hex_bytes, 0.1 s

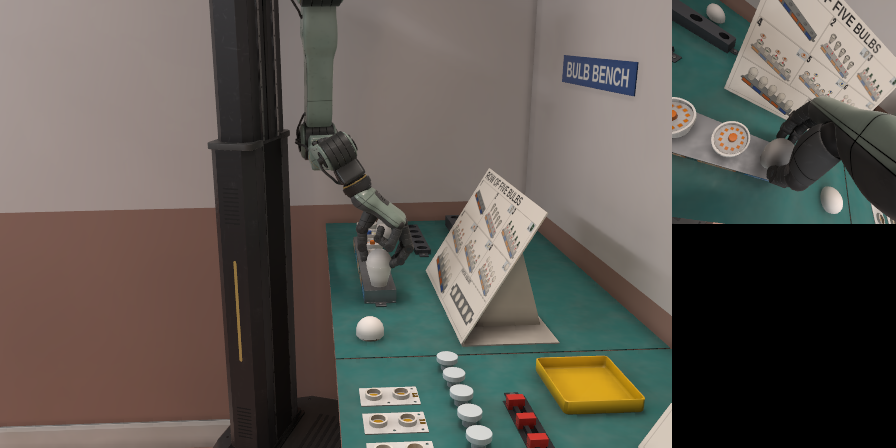R 93 495 1446, -13 99 2, 98 13 -17, 46, tips 21 21 148, 32 85 150, 8 86 148, -14 51 67. Base. Camera 593, 0 28 96, 100 2 0

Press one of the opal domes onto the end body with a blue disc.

8037FF7D0800800800BBD800800800800800800800800800800800800800800800
